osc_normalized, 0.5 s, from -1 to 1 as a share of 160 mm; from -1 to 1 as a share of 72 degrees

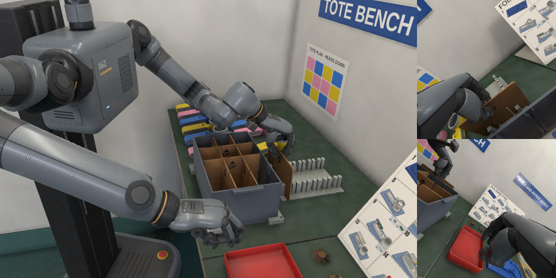R 489 -329 913, 33 11 -94, 89 29 35, 18, tips 17 29 123, 25 64 124, 6 64 124, -13 41 66. L 595 38 902, 10 5 -99, -92 -37 -11, 6, tips 17 -36 124, 25 -58 125, 6 -58 125, -13 -40 67. Base. Camera 565 -767 1403, -19 84 -50, 98 22 -1

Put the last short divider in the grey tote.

[0.000, 0.000, 0.000, 0.000, 0.000, 0.000, 0.63, 0.000, 0.000, 0.000, 0.000, 0.000, 0.000, 0.000, 0.000, 0.000, 0.000, 0.000, 0.000, -0.005, 0.004, 0.037, 0.000, 0.000, 0.000, 0.99, 0.007, -0.069, -0.027, -0.003, 0.057, -0.014, 0.000, 0.044, -0.017, 0.000, 0.000, -0.010, 0.000, 0.000, 0.000]
